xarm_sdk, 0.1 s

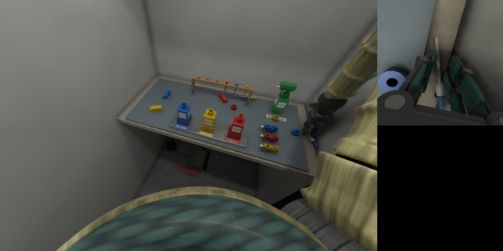R 454 -757 33, 2 -27 -96, -56 -80 22, 26. Camera 126 -19 643, 63 -14 -76, -22 -97 0
arm.set_servo_cartesian([453.9, -757.2, 32.9, 167.2, -9.6, -32.7])
arm.set_gripper_position(198)

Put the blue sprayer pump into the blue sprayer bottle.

arm.set_servo_cartesian([454.1, -757.8, 29.2, 167.2, -9.6, -32.7])
arm.set_gripper_position(99)
